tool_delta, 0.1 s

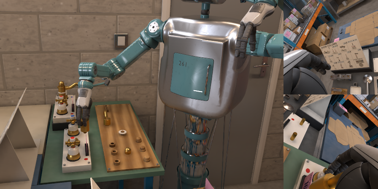R -223 538 1149, 0 100 1, -14 1 -99, 30, tips 15 24 124, 21 69 125, 4 70 125. L 316 165 875, 0 100 0, 61 0 79, 96, tips 15 12 123, 21 -106 124, 4 -106 125. Base. Camera 696, 1 34 94, 100 -3 0

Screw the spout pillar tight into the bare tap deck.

R454483498499501469485t502519495i499486496m500493498 L500500500 B500500500
